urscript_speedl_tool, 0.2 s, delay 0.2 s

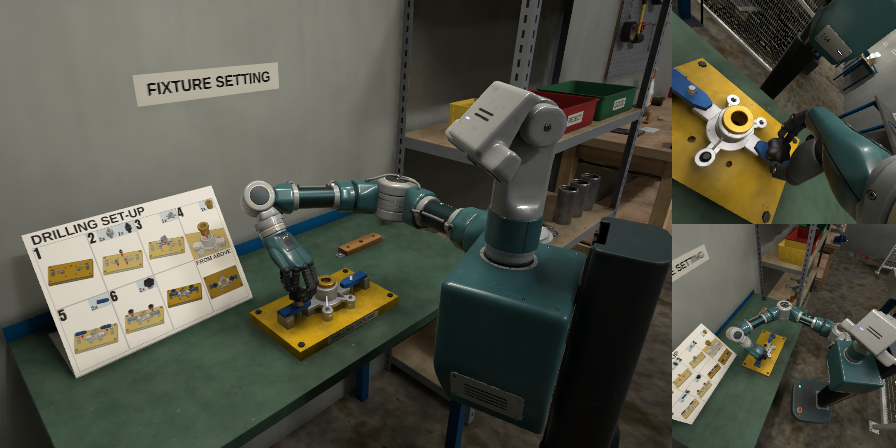R -84 579 907, -1 100 -1, 74 0 -67, 40, tips 15 19 124, 24 75 125, 6 74 126, -10 40 66, -21 39 59. Base. Camera 678, 0 42 91, 100 0 0

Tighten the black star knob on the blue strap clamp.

speedl(in_tool([0.000, 0.001, 0.002, 0.00, 0.01, 0.71]), a=5)
rq_move(194)
set_thumb([0.006, 0.037, -0.009])
set_index([-0.003, -0.030, -0.003])
set_middle([0.000, -0.033, -0.006])
set_ring([0.000, 0.001, -0.008])
set_little([0.003, -0.002, -0.010])
set_base([0.000, 0.000, 0.00])
